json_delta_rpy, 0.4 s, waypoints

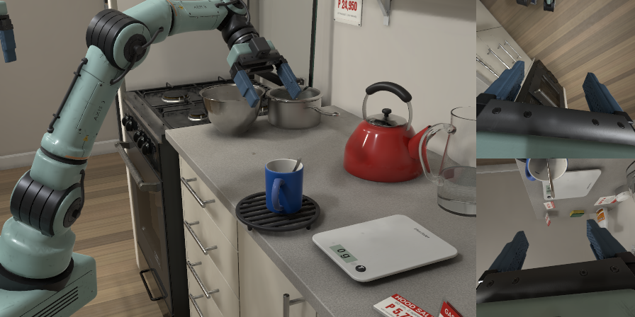R 260 -509 258, -43 -63 -65, 82 -57 0, 94. L 206 174 313, 0 0 -100, 0 100 0, 94. Camera -747 -862 545, 85 37 -37, 39 -92 -3

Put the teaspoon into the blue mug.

{"right": {"position": {"x": 2.4, "y": 2.8, "z": 15.0}, "rotation": {"roll": -0.2, "pitch": 0.2, "yaw": -0.1}}, "left": {"position": {"x": 0.1, "y": -0.1, "z": 0.1}}}
